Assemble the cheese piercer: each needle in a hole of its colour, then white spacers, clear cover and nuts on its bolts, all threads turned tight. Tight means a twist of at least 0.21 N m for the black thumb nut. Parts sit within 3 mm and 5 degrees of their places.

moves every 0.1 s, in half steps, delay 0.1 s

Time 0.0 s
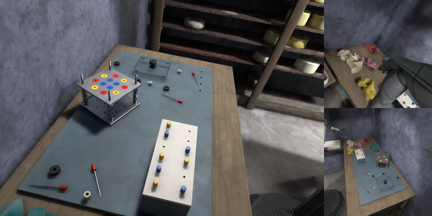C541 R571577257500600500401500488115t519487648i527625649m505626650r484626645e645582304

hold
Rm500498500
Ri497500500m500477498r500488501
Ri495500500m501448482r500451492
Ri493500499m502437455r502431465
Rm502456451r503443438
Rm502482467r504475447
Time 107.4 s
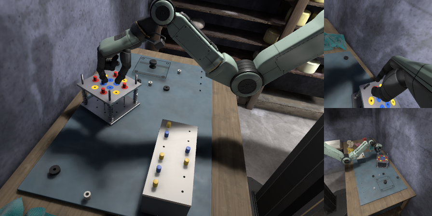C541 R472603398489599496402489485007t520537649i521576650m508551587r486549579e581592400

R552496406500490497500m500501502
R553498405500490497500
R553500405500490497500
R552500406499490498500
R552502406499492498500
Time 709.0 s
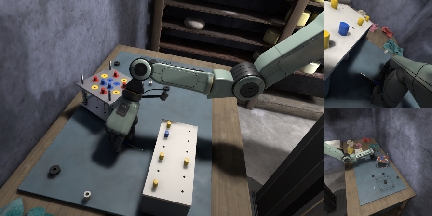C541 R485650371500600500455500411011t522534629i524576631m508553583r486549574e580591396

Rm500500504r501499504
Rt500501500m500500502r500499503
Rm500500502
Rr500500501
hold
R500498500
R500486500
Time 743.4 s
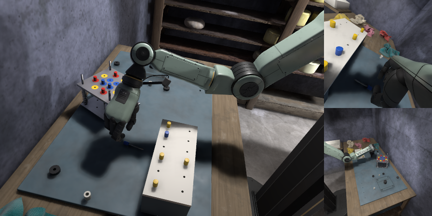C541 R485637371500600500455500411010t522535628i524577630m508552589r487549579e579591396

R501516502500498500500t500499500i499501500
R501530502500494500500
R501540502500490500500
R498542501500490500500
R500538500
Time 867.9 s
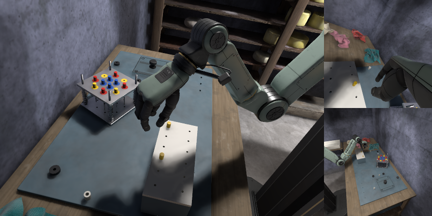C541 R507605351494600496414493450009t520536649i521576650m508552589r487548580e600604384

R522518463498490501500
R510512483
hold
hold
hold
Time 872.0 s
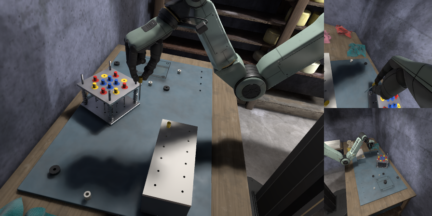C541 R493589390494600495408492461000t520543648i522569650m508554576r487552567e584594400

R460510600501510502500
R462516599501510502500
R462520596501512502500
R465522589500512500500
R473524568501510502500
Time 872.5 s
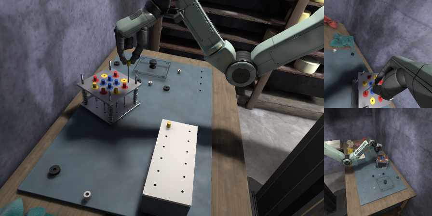C541 R482593418494600496405493471000t519543648i522569650m508554576r487552567e579588412

R484522542501508502500
R493514518
Rt503508498i501492497
Rt502505499i500495499m500500501r500500501
Rt502504499i500496499m500500502r500499502
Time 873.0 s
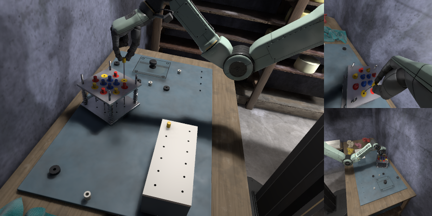C541 R478598429494600496403493476000t519543648i522569650m508554576r487552567e579586417

Rm500499503r500499503
Rm500499503r500499503
R500500500m500500503
R500504503
R501508504
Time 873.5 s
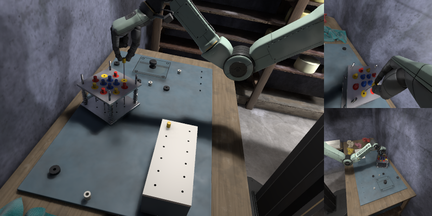C541 R478598429493600497403493476000t520543649i521570650m508553579r487550571e579587416

R501508502
R500508500
R500508500
R500506500
R500506500
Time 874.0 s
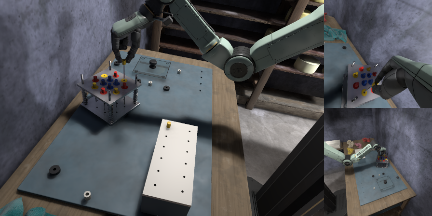C541 R478600429493600497403493476000t521543649i521570650m508553580r487550571e580587416

R500506500
hold
Rt500504499r500500501
hold
hold
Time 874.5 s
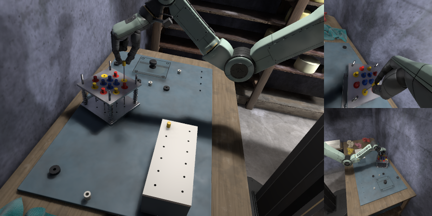C541 R478601429493600497403493476000t520543649i521570650m508553580r487550571e580588416

R500516500
R502534499503500500500
R502544499
R500546497
R499544498
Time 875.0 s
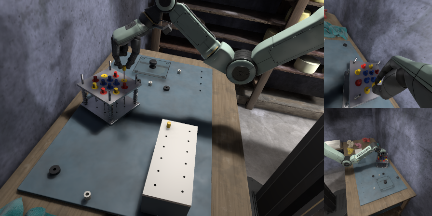C541 R478607429493600498403493476000t520542649i521570650m508553580r487550572e582590415

R500542500
R500532500
R500522500
R500510500
hold
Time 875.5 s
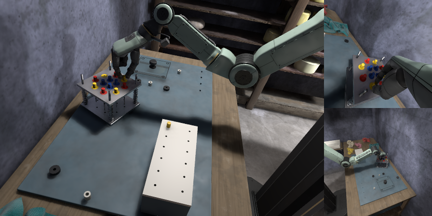C541 R478617429493600498403493476000t520542649i521570650m508553580r487550572e585592414

hold
Rt500503499i501496499
Rt500501500i500499500
Rt500499500i500501500
hold
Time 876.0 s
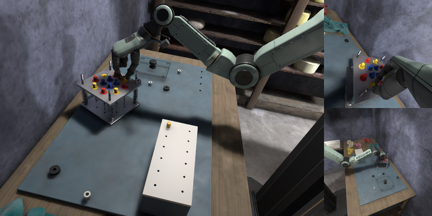C541 R478618429493600498403493476001t520542649i522570651m508553580r487550572e585593414

Rt500499500i500501500
Rt500499500
Rt500497500i499503500
Rt500496500i499505500m500500502r500499502
Rm500498504r500499505
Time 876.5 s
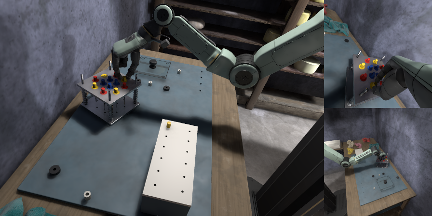C541 R478618429493600498403493476004t520540649i521572651m508553580r487550572e585593414

Rm500499506r500499506
Rm499500506r500499505
Rm499500503
Rm500500503
Rr500500501
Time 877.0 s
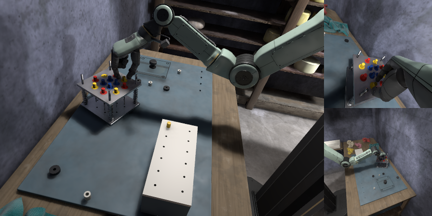C541 R478618429493600498403493476008t520537649i521576651m508552589r487548579e585593414

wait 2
R500496500
R502482499
R502468496
R507458490500498500500
R516454478500494500500
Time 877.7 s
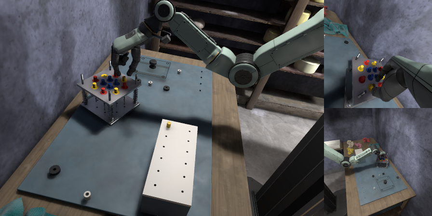C541 R478613428493600498403493476008t520537649i521576651m508552590r487548580e584592414

R529454456500490500500
R545462436500488500500
R553474425500488500500
R555482421499486498500
R557490419499486498500
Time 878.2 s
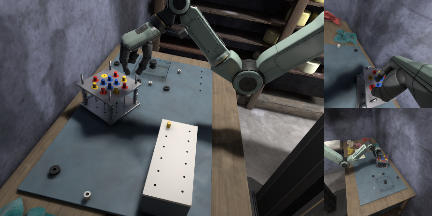C541 R489603413492600498406492467008t520537649i521576651m508552590r487548580e588595409

R557496419499488498500
R557500419499488498500
R559502418499488498500
R559506418499488498500
R557512419498486497500
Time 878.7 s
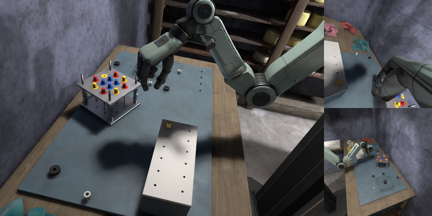C541 R506602391492600497411492456008t520537649i521576651m508552590r487548580e597603400

R553516425498486497500
R550522430499486498500
R536524448497488500500
R522522469497492500500
R510514487
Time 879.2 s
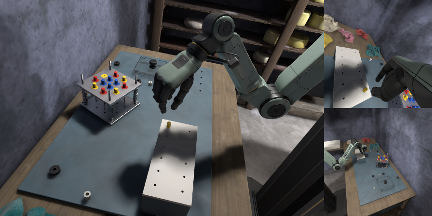C541 R518607373493600496416492446008t520537649i521576651m508552590r487548580e609608393

R503506498500498500500
hold
hold
R500520500t500499500
R500540500t500498500i500501500
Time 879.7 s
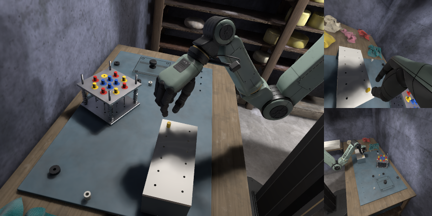C541 R519608372493600495417492445008t520537649i521576651m508552590r487548580e611609393

R500546500
R500542500
R500534500
R501524502
hold
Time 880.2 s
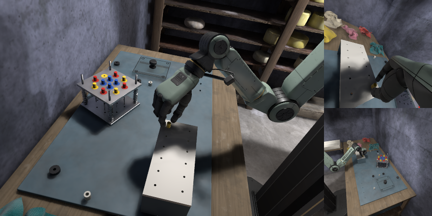C541 R519619372494600495417492445010t519535649i521577651m508552590r487548580e617611393

R500502500
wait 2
Rt500504500i500495500
Rt500506500i501493500
Ri501493500
Rt500505500i501493500
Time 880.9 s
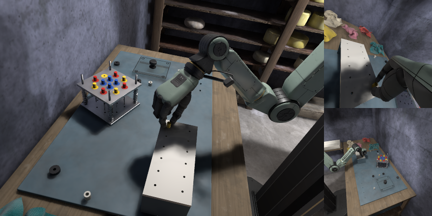C541 R519620372493600495417492445005t519538649i521573651m508552590r487548580e618611393

Rt500505500i501493500
Rt500502499i500496499
Rt501506498i501493497m500500498r500500498
Rt501510497i502490496m500499496r500500496
R500490500t501511497i502490496
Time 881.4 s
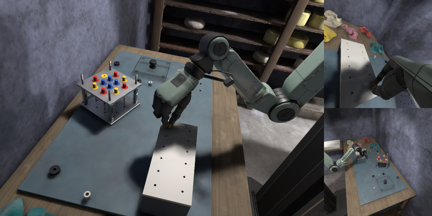C541 R519620372493600495417492445001t519540649i522568651m508552589r487548579e618611393

R500468500t501512496i502489496m500500496r500500496
R500446500m500500496r500500497
R500432500m500500496r500500497
R500428500499500498500t502510497m500500496r500501497
R500430500
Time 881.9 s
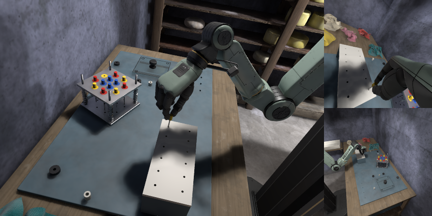C541 R519610373493600495417492445000t519542648i522567650m508552583r487548573e612609393

R492436506m500500496r500501497
R482446519
R465458536m500501497r500501497
R445466556
R430474570
